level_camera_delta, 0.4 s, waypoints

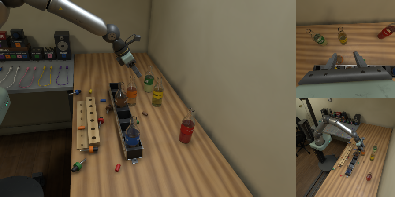R -18 431 918, 52 83 19, 34 0 -94, 56. Base. Camera 655, 5 53 85, 100 -9 0

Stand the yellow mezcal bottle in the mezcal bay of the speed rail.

R572503541503498493500 B500501500
